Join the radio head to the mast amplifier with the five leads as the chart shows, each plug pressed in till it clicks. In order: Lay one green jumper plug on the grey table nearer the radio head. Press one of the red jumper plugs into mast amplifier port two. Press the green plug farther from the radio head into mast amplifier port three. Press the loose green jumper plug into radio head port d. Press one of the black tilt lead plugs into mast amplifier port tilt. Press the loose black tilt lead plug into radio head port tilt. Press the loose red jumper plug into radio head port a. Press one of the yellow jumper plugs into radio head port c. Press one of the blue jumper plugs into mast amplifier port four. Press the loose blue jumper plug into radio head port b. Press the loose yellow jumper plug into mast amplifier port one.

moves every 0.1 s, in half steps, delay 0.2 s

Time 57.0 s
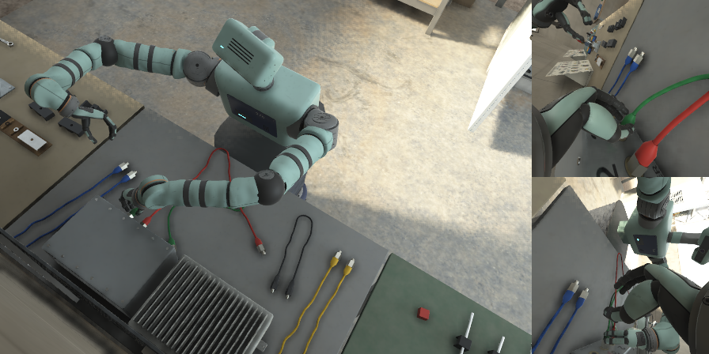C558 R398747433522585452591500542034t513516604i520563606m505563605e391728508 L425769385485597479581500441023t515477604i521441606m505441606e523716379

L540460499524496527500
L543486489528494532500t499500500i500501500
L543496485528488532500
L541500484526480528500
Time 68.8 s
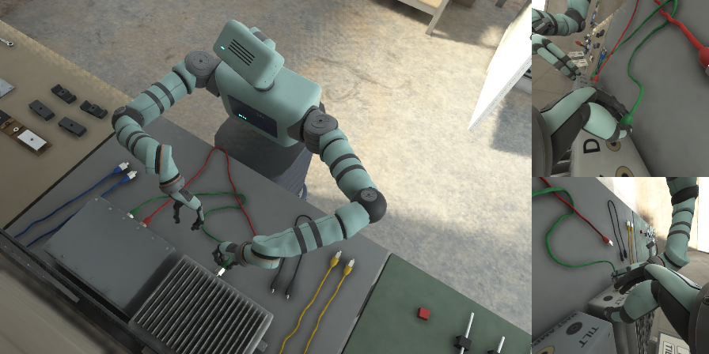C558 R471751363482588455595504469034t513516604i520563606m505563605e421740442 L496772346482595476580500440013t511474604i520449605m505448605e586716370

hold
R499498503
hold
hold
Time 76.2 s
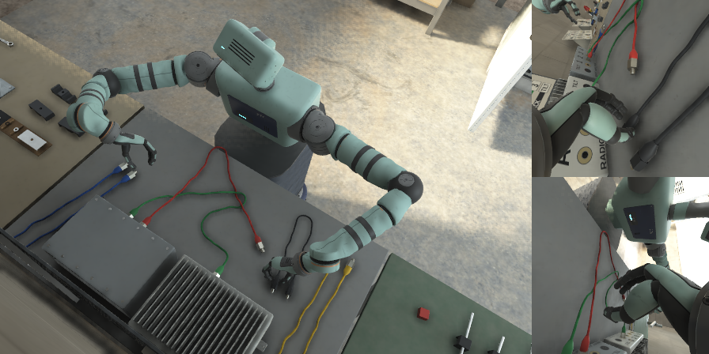C558 R431747412522585453591499542034t513516604i520563606m505563605e392740485 L533781339490596473594500466023t513479604i520442605m505445605e614719385

Lt500496500i500504500m500504500
Lt500496500i500504500m500505500
Lt500501500i500504500m500499500
Li500504500m500499500
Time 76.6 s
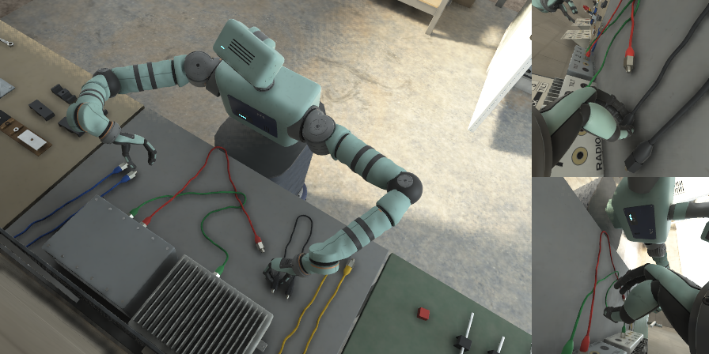C558 R431747412522585453591499542034t513516604i520563606m505563605e392740485 L533782339490596472594500466014t513475605i520447605m505449605e614719385

Lt500496499i500501500m500503499
Lt501487497i499503499m500507498
Lt501483495i499504498m500508497
Li499505498
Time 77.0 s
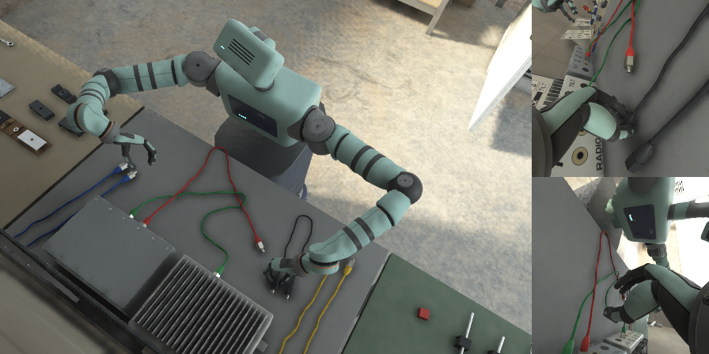C558 R431747412522585453591499542034t513516604i520563606m505563605e392740485 L533782339490596472594500466013t513475605i520450605m505450605e614719385

L501498502i499506498m499507497
hold
Lm499508497
L501498502i499507498
Lt502485495
L501488502
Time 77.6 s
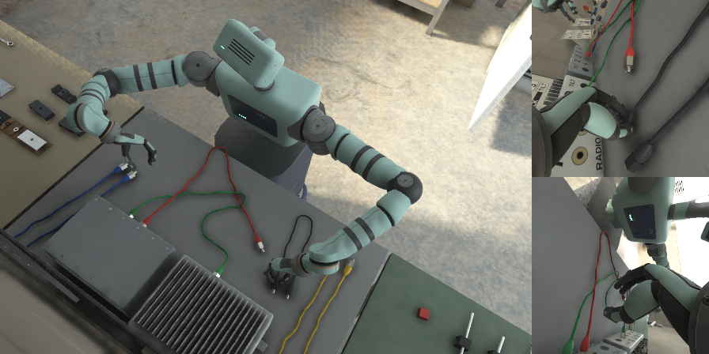C558 R431747412522585453591499542034t513516604i520563606m505563605e392740485 L533782339490596472594500466011t513473604i520449605m505451605e614719385

L501472502t502484494m499508496
L498450512i499508497
L496428527500502500500m500509496
L489428554500504500500t501483494
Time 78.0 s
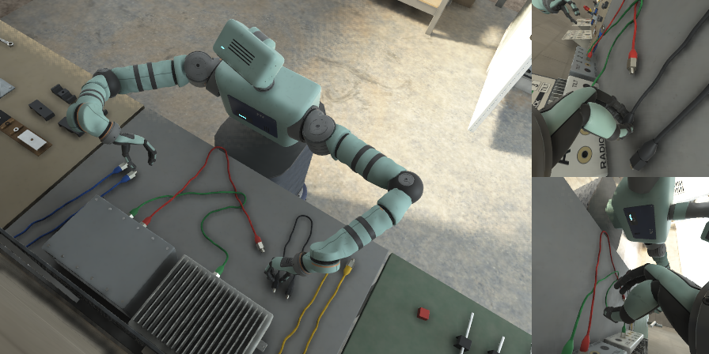C558 R431747412522585453591499542034t513516604i520563606m505563605e392741485 L533777340490596472594500466010t513473604i520449605m505451605e615717386

L481444583500508500500t501482494
L469462601500510500500i498509497
L457476603500510500500
L442484597500512500500
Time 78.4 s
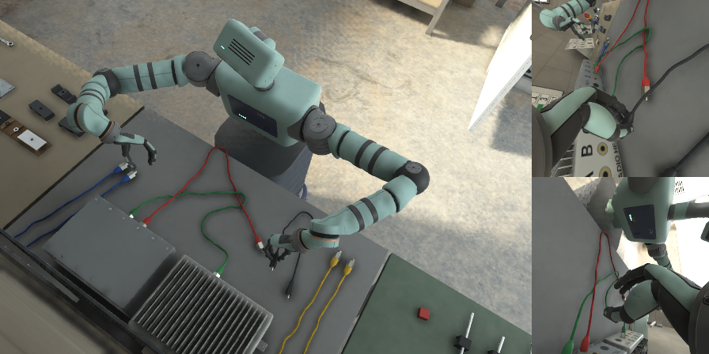C558 R431747412522585453591499542034t513516604i520563606m505563605e392740485 L530766353489596472593500463010t513473604i520450605m506451605e618714390

L425490588503514501500
L413494578503514501500e433504441
L406496566501514502500
L399496554501514502500
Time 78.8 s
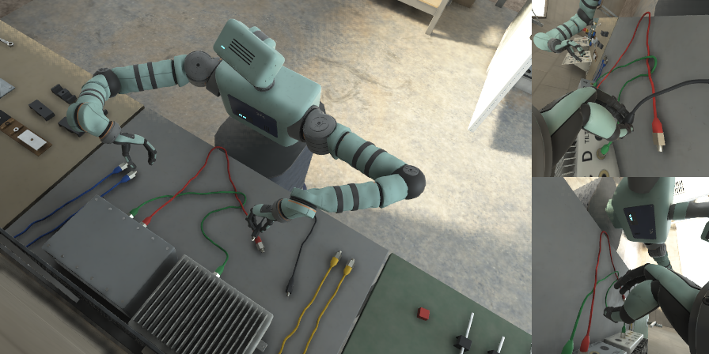C558 R431747412522585453591499542034t513516604i520563606m505563605e392740485 L516763373487596474589499454010t513473604i520450605m506451605e614714387

L391500539501512502500m498510495
L388502517501512502500
L389502491501510502500e384512463
L393504474501508502500
